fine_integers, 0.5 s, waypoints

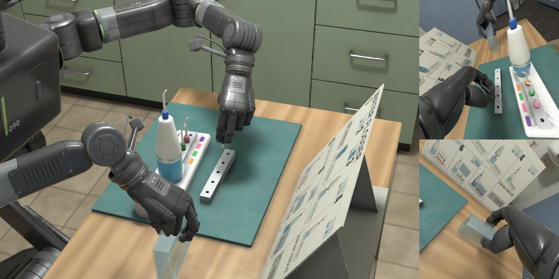R 603 -179 107, 0 0 -100, 98 19 0, 28, tips 15 23 124, 24 67 125, 7 67 125, -10 43 56, -22 42 51. L 548 140 97, -12 -17 -98, -46 88 -10, 4, tips 15 -38 124, 23 -57 125, 5 -58 125, -10 -40 57, -21 -41 52. Base. Camera 1083 -901 954, -39 70 -60, 89 45 -4
60256,-17891,10735,19977,24219,23,2818,1532,2335,12408,2423,6655,12507,665,6651,12527,-1011,4330,5559,-2209,4223,5062,54792,14020,9707,6999,-28975,2081,419,1500,-3811,12420,2343,-5704,12512,549,-5755,12519,-954,-4023,5745,-2138,-4052,5190,0,0,0

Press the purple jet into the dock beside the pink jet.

60247,-17885,10806,19972,24212,25,1316,1646,3831,12034,2309,5967,12356,584,5924,12276,-1041,4271,5564,-2172,4223,5056,53607,18456,10270,15029,-26211,2654,0,1605,-5957,11505,2141,-4657,12115,561,-4604,11979,-1004,-4156,5637,-2120,-4092,5107,13,9,-4
